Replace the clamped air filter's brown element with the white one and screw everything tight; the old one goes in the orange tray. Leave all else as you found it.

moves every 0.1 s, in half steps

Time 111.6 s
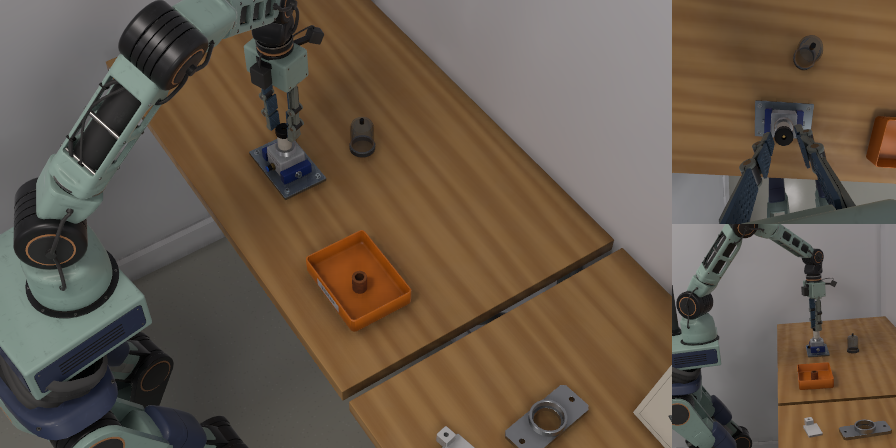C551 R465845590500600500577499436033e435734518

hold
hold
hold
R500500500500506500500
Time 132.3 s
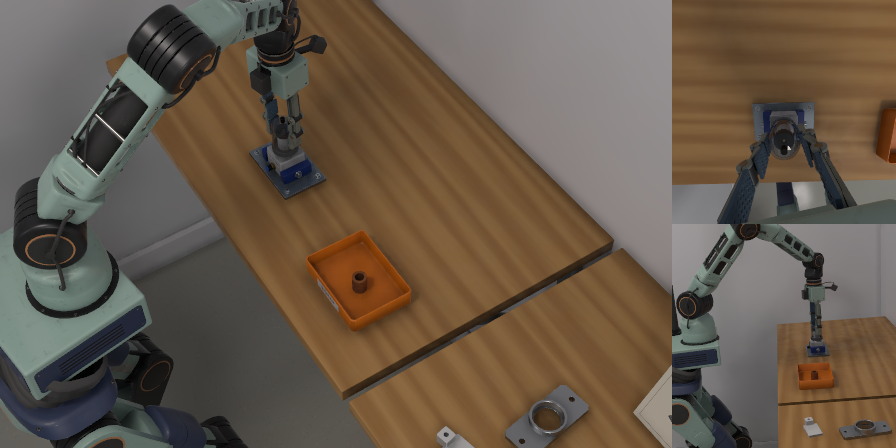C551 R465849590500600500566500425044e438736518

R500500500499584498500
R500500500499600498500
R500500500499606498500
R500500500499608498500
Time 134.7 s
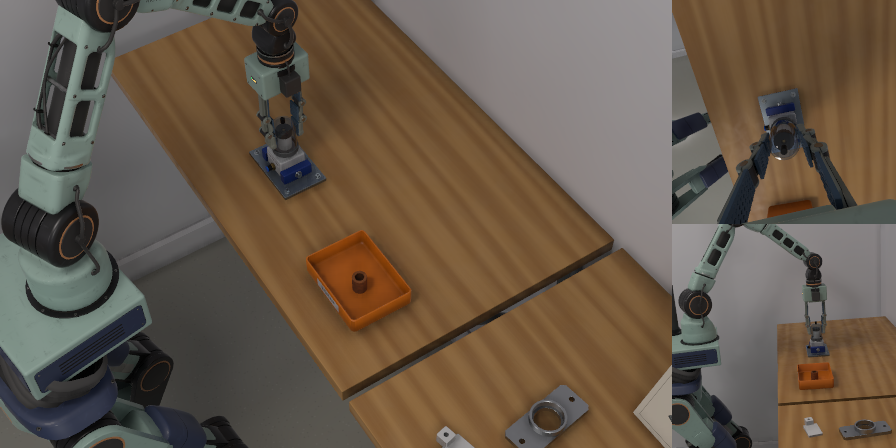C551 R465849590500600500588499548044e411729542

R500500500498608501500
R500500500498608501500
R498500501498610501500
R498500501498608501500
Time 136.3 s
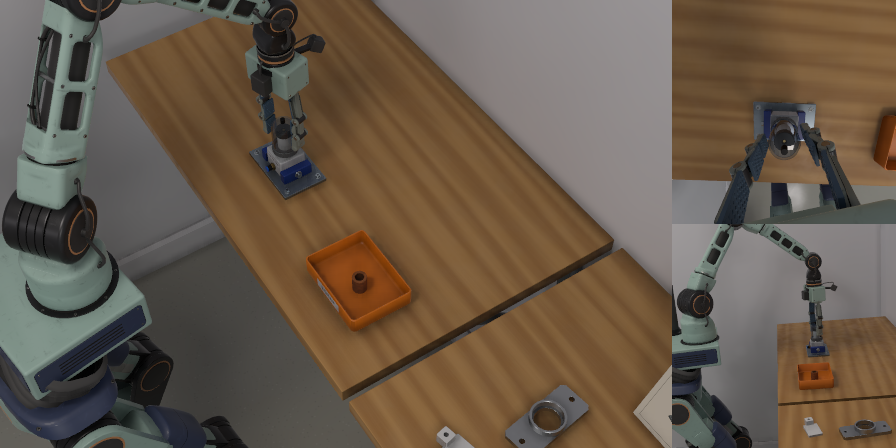C551 R465849590500600500578500437058e404731549

R500500500500430500500
R500500500500406500500
R500500500501394502500
R500500500501390502500
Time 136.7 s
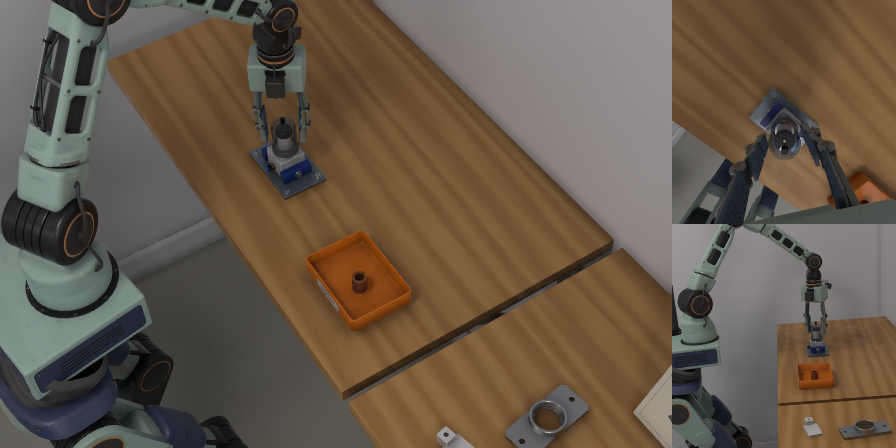C551 R465849590500600500600500505058e407730545

R500500500500392500500
R500500500500392500500
R500500500501390502500
R500500500501392502500
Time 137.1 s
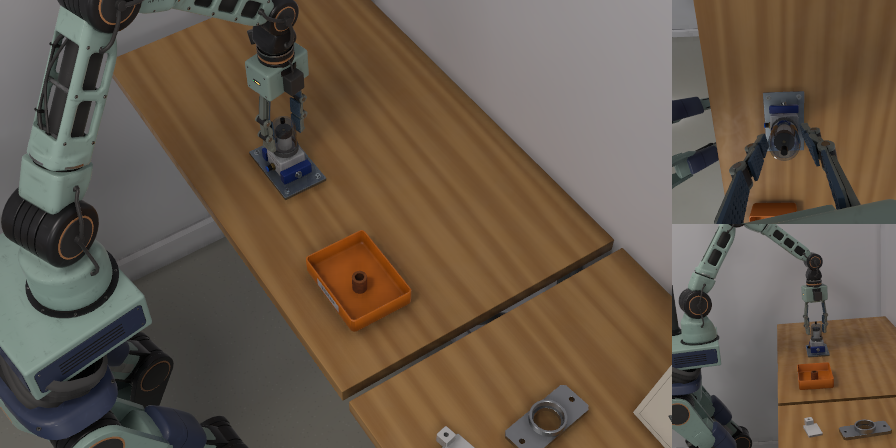C551 R465849590500600500571500570058e411730541

R500498500500392500500
R500500500500394500500
R500500500501392502500
R502500499501392502500e523500477
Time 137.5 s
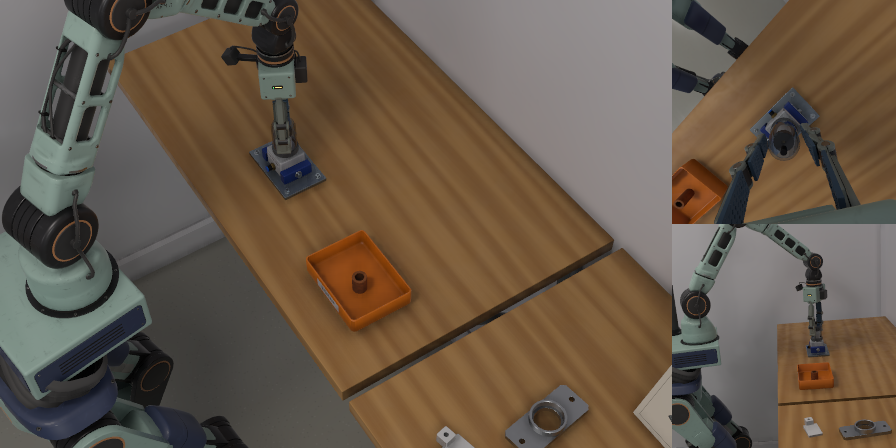C551 R465849590500600500496500600058e415729538

R502500499500392500500
R500500500500390500500
R498500501500390500500
R500500500500394500500
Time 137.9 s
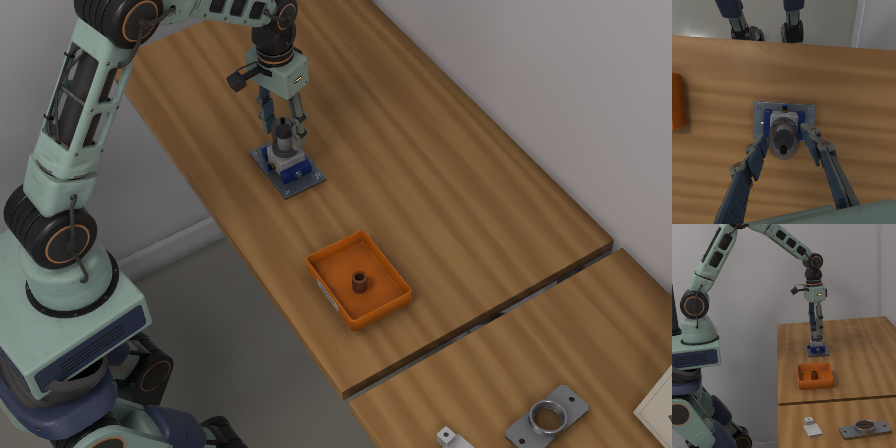C551 R465849590501600500423500564058e419729534

R499500498499392503500
R500500500499390503500
R501500502500392500500
R500502500500392500500
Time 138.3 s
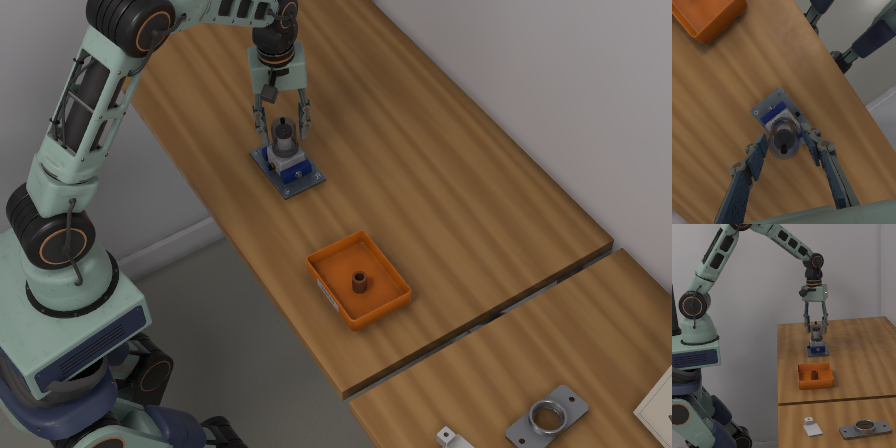C551 R465849590500600500403500476058e424730530

R499502498501392502500
R500500500501392502500
R500498500500392500500
R500500500500392500500
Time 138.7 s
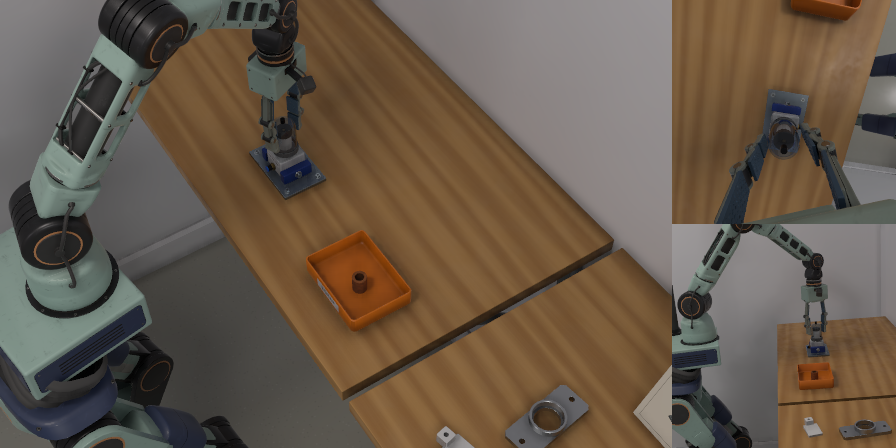C551 R465849590500600500452500412058e428732526

R500502500501394502500e529512475
R502500499501390502500
R502500499500390500500
R500500500500392500500
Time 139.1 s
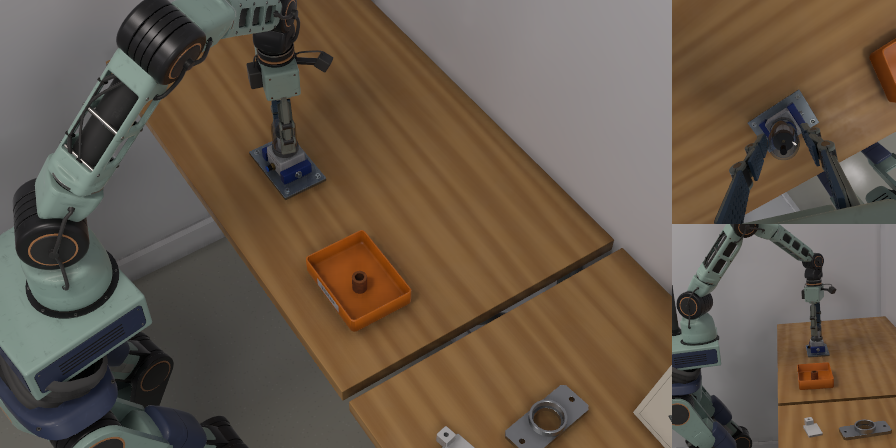C551 R465849590500600500533500406058e434734521

R498500501501402502500
R500500500501416502500
R500500500500444500500
R501500502500476500500
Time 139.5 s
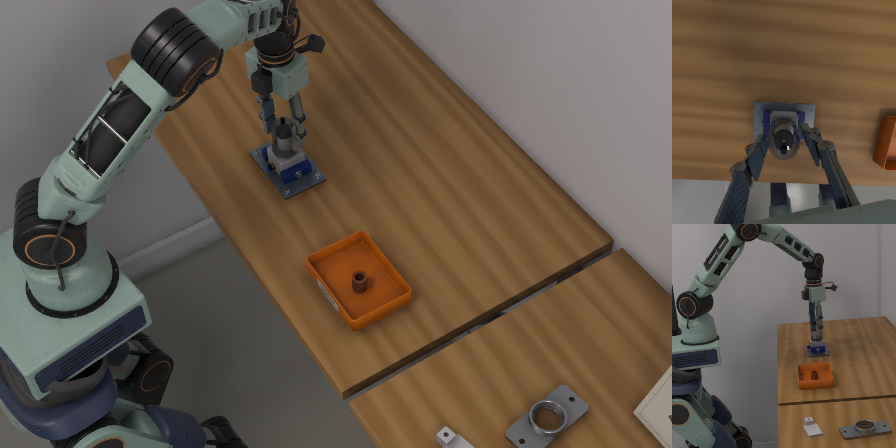C551 R465849590500600500577500436058e439737518

hold
hold
R499502498500502500460
R499500498500502500460
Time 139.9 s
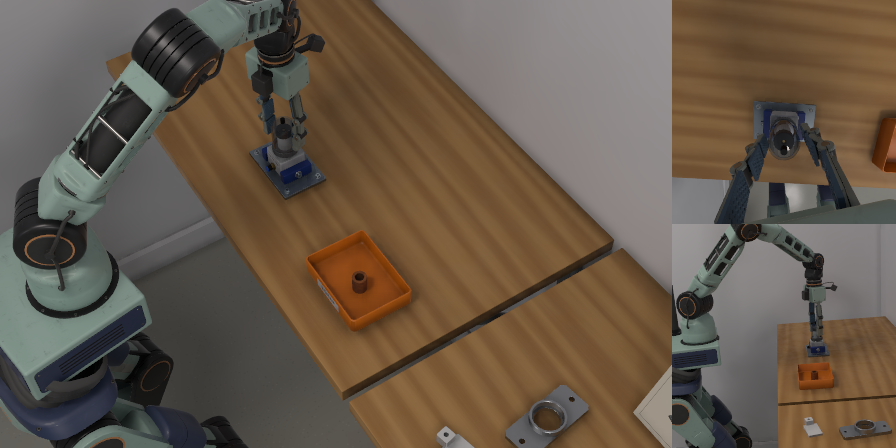C551 R465849590500600500577500436054e439737518

R500500500500500500460
R500500500500500500460
R501500502500500500490
R501500502500500500490
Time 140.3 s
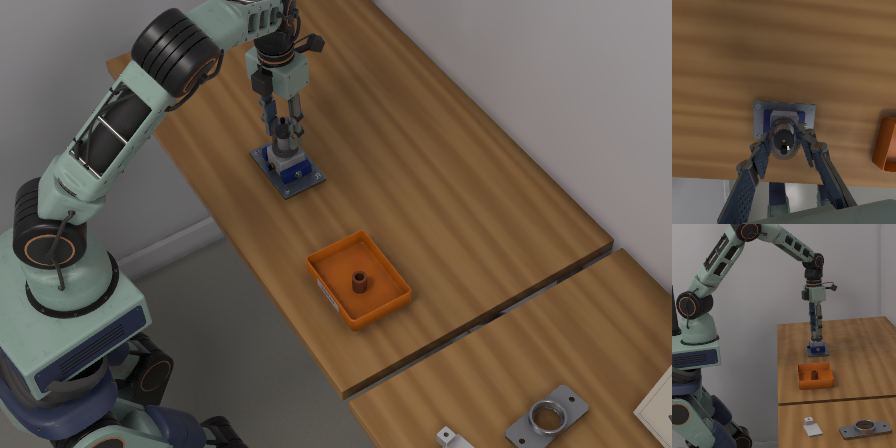C551 R465849590500600500577500436045e439737518

R500500500500516500490
R500500500500542500500
R500500500500570500500
R500500500499594498500
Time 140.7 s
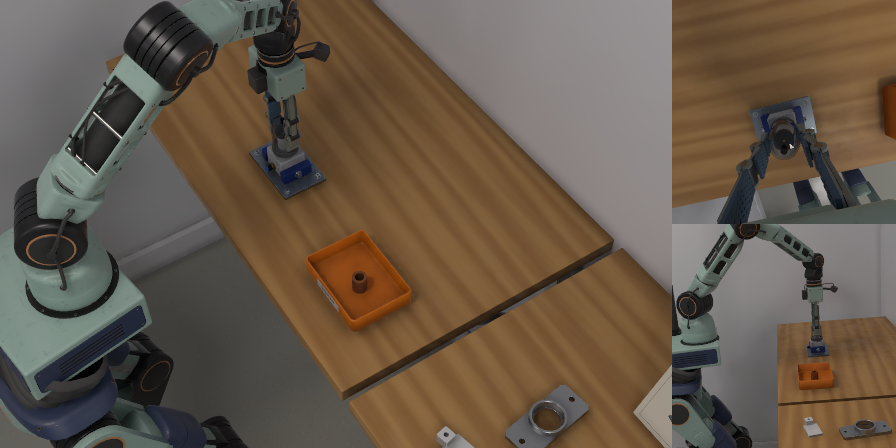C551 R465849590500600500546500411044e437736519

R500500500499606498500
R500500500499610498500
R500500500499610498500
R500500500499608498500
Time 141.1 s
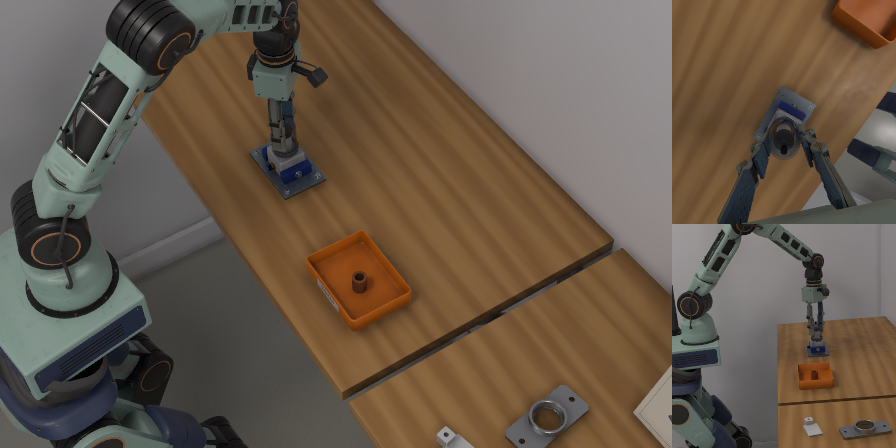C551 R465849590500600501465500406044e431733524

R500500500499610498500
R500500500497608499500
R500500500497608499500
R500500500497608499500
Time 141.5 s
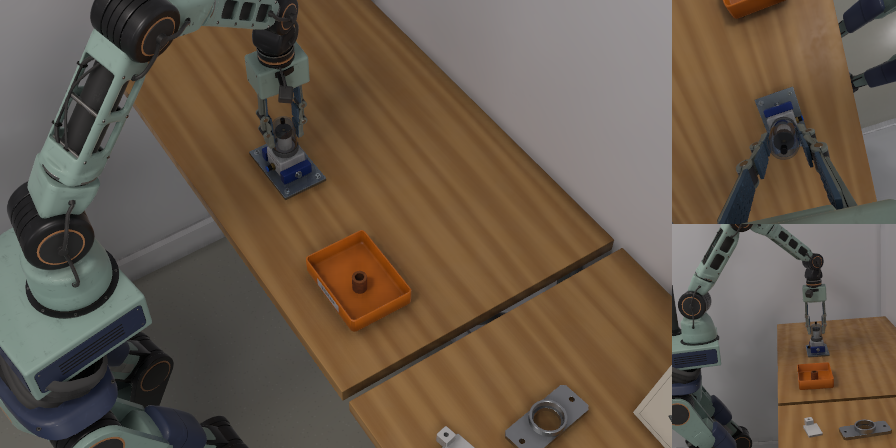C551 R465849590500600501407500463044e425731528

R499500498497608499500
R499500498497608499500
R499500498498610501500
R499500498500608500500
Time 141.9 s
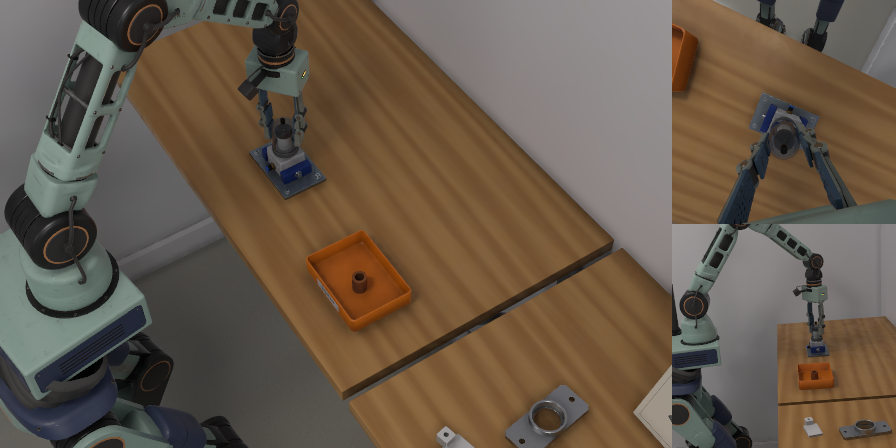C551 R465849590500600500406500535044e421730532

R499500498497608499500
R499500498498608501500
R499500498500610500500
R497500499499608498500
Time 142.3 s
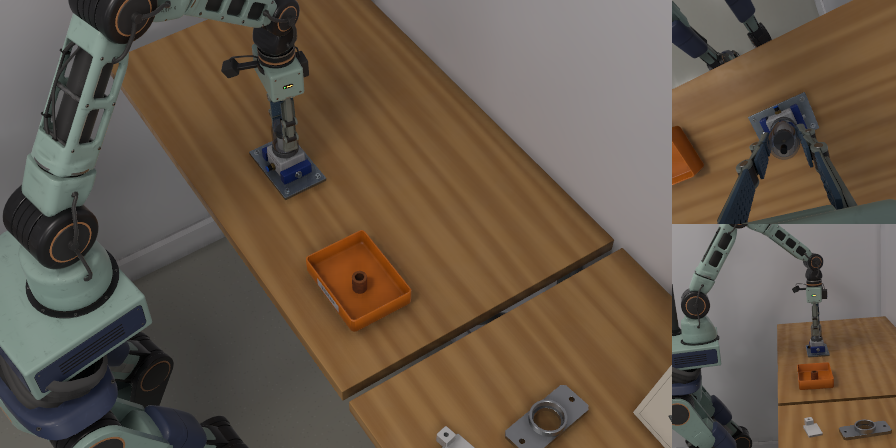C551 R465850590500600500462500592044e417729536

R497500499497610499500
R497500499497608499500
R497500499497610499500
R497500499497608499500
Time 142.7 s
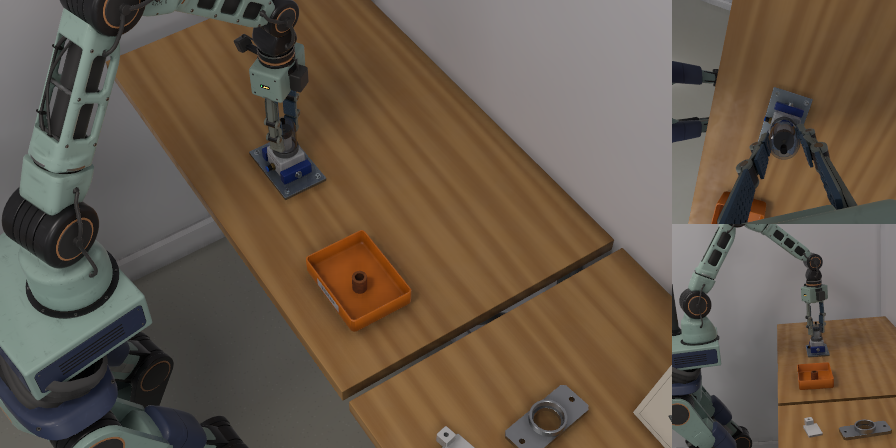C551 R465850590500600501543499590044e413729540

R498500501498608501500
R498500501498608501500
R498500501498610501500e488504515
R498500501498610501500
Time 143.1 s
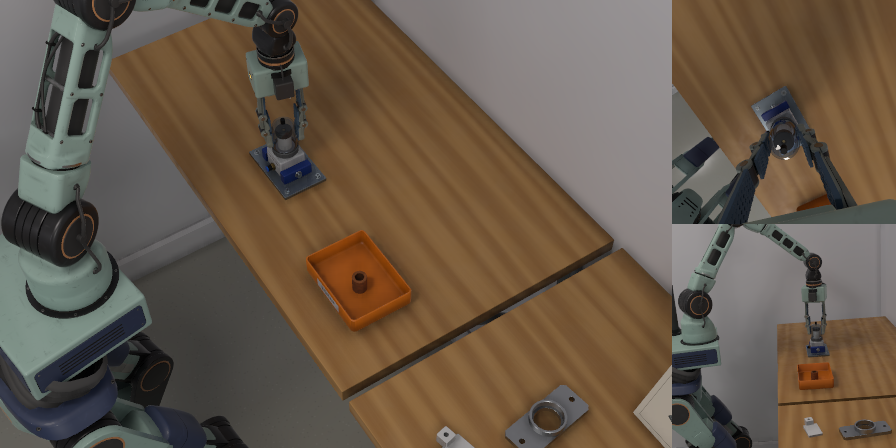C551 R465850590500600501598499518044e409730543

R498500501498608501500
R498500501498608501500
R498500501498600501500
R498500501498584501500
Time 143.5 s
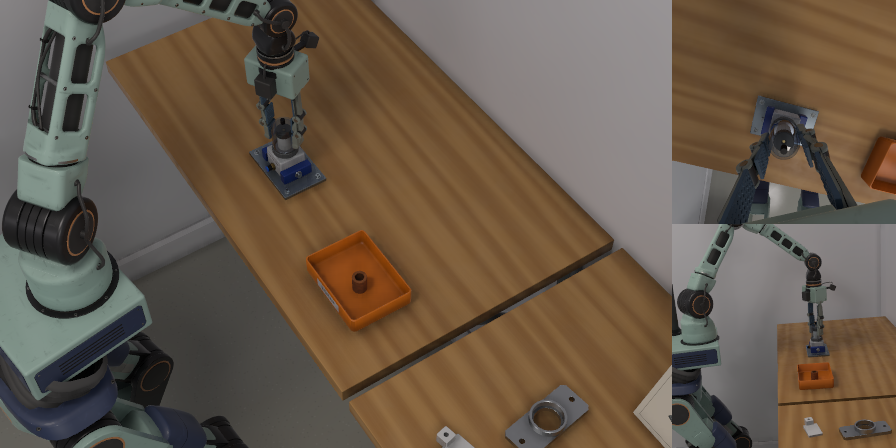C551 R465850590500600500584500445045e405731547

R500500500500558500500
R500500500500528500500
hold
hold
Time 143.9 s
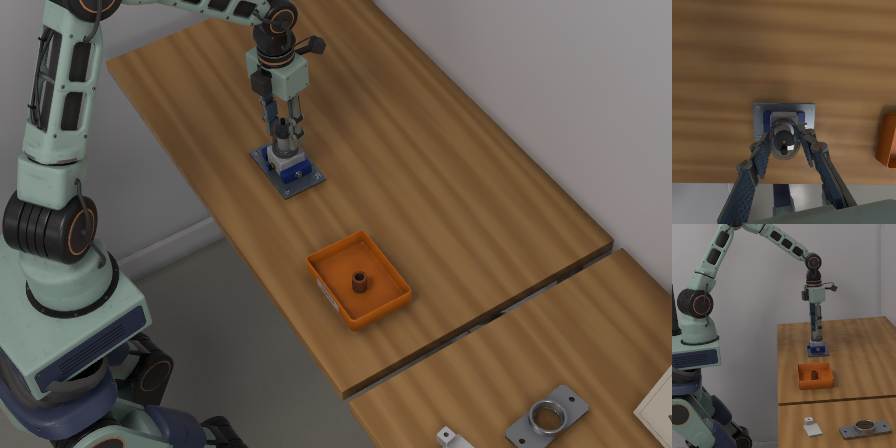C551 R465850590500600500573500432045e404731549

R498500501500504500517
hold
R500500500
hold
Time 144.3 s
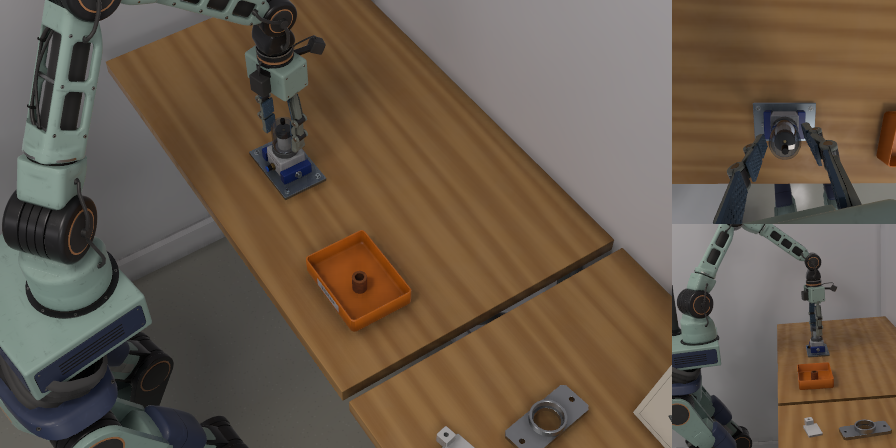C551 R465850590500600500572500431062e404731549

R502498499
R500484500
R500468500
R500446500
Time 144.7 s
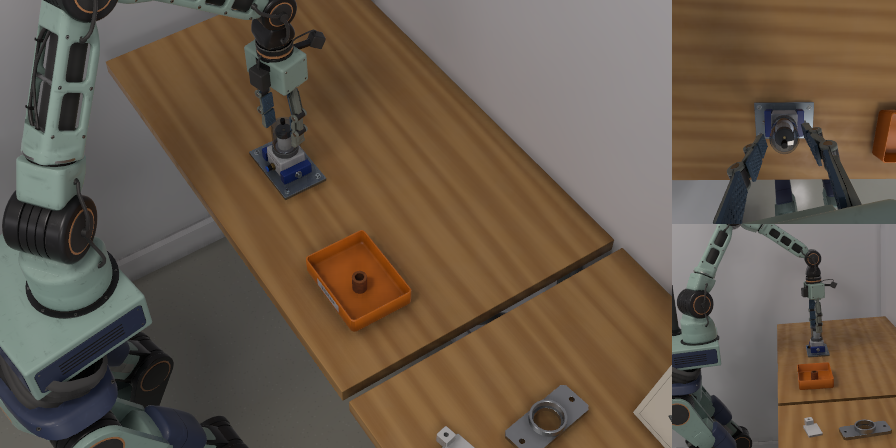C551 R465846590500600500572500431062e403730547

R499430498502496499528
R491422490509478492500
R482420481517458479500
R473426470520450472500
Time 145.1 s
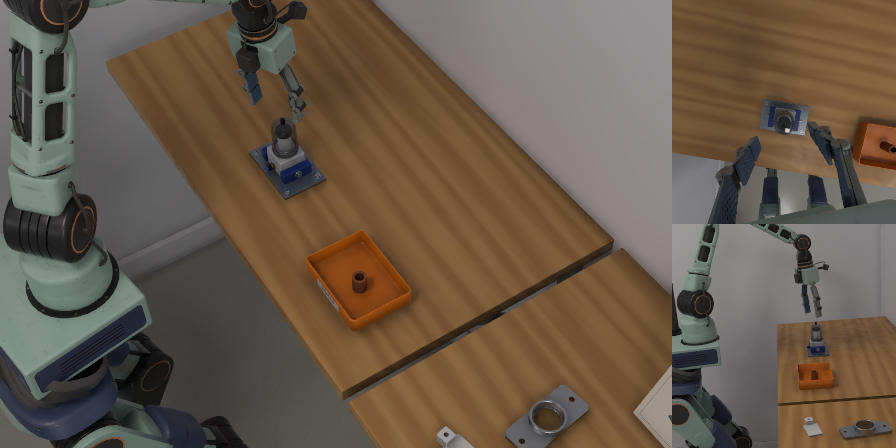C551 R462828587510599511585497448088e396722533

R468438466517450472500
R474452472512462478500
R481466479509474484500
R491482490504488492500
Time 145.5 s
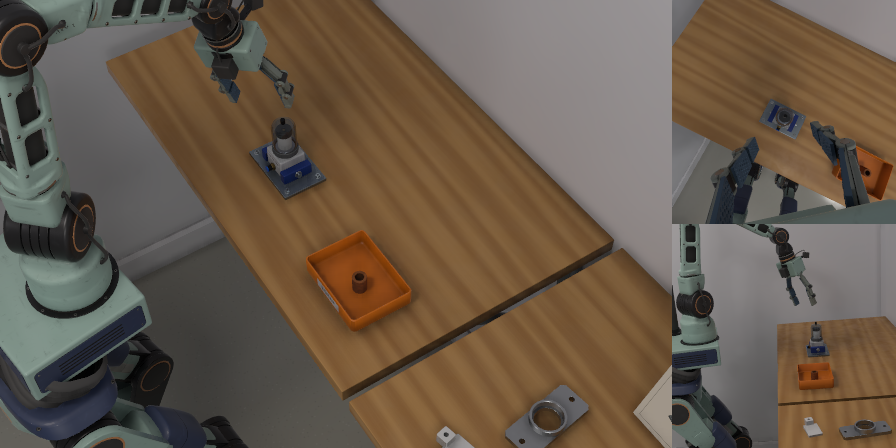C551 R457818581522595524594486470090e388716507

R498494497499498498500
hold
hold
R499500498500500500500
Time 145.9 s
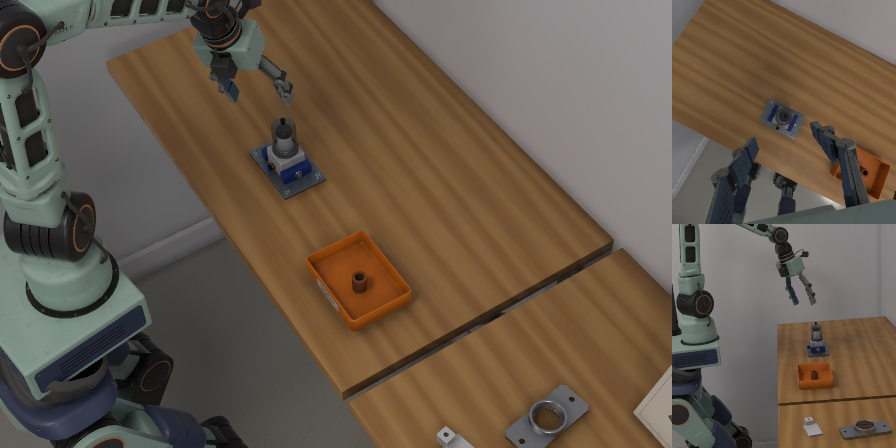C551 R457818581522595523594485471090e388716506

hold
hold
hold
hold
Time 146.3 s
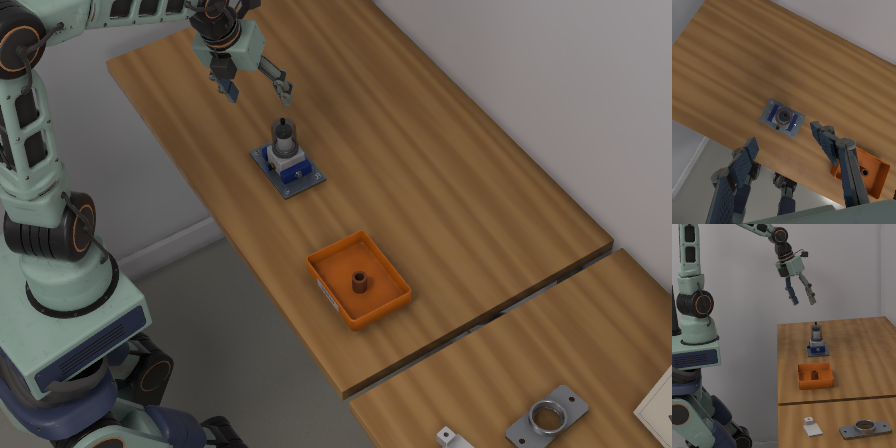C551 R457818581522595523594485471090e388716505

hold
hold
hold
hold
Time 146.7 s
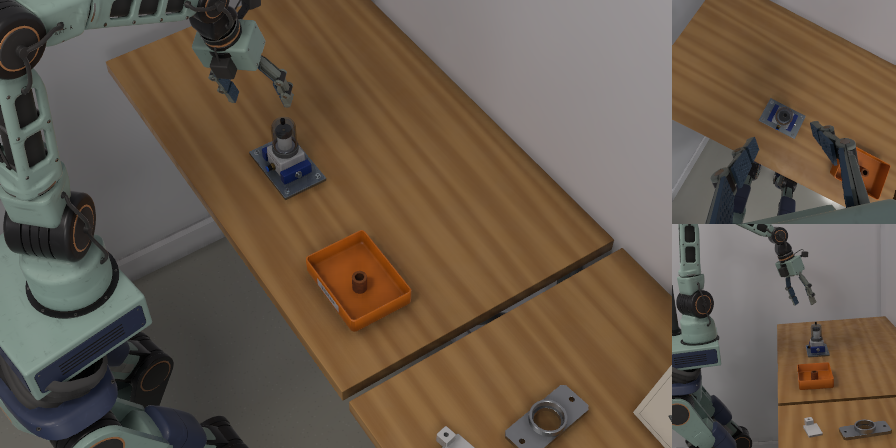C551 R457818581522595523594485471090e388716505

done
